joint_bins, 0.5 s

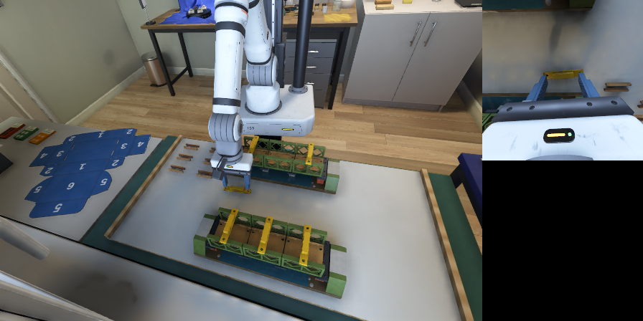R joints 4 26 119 0 35 -2, 509 -34 48, 0 0 -100, -5 -100 0, 62. Torso joints 378. Camera 926 112 599, -67 -19 -72, -18 98 -10

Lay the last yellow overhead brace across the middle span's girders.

128 135 130 128 119 128 143 128
